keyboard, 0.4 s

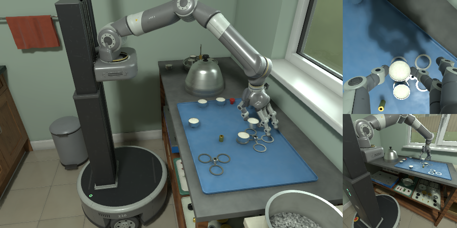R 364 652 958, 13 99 12, 66 0 -75, 46, tips 0 -37 176, 30 95 177, 0 33 178, -30 95 176. Base. Camera 1508, -1 54 84, 100 2 0

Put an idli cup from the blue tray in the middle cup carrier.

> a2 f25 x14
